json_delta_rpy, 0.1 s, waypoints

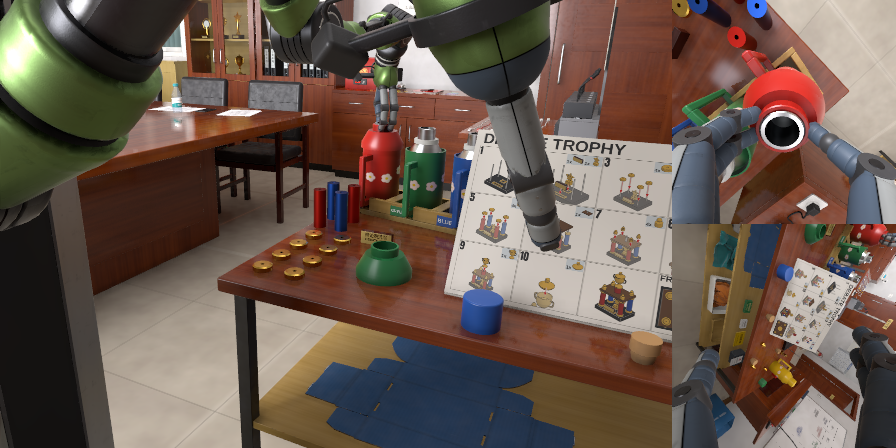R 459 -124 357, 25 76 -60, -28 65 70, 126, tips 0 -75 146, 12 74 147, -12 74 147. L 261 842 224, 0 -2 -100, -38 93 -1, 42, tips 0 30 144, 12 -30 147, -12 -30 146. Base. Camera 420 -489 405, -19 93 -32, 98 21 1

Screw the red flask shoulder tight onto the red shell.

{"right": {"position": {"x": -0.2, "y": 0.4, "z": 0.2}, "rotation": {"roll": 0.1, "pitch": 0.0, "yaw": 0.0}}, "left": {"position": {"x": -0.7, "y": 0.7, "z": -0.8}, "rotation": {"roll": 0.6, "pitch": -0.1, "yaw": -27.8}, "grip": 0.22, "thumb": {"thumb_x": 0.0, "thumb_y": -31.0, "thumb_z": -12.8}, "index": {"index_x": 0.0, "index_y": 27.0, "index_z": -9.0}, "middle": {"middle_x": 0.0, "middle_y": 27.0, "middle_z": -9.0}}, "base": {"forward": 0.3, "left": 0.1, "turn_left": 0.0}}
